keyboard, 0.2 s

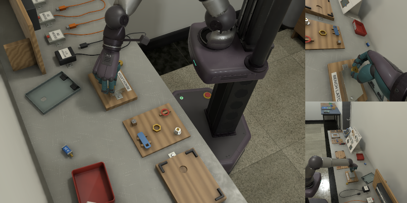R -87 953 762, 1 100 2, -28 2 -96, 15, tips 15 32 124, 23 61 124, 6 63 125, -10 43 56, -22 41 51. Base. Camera 1013, 4 80 59, 100 -6 0

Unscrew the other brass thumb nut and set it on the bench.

> a1 r1 q23 x15
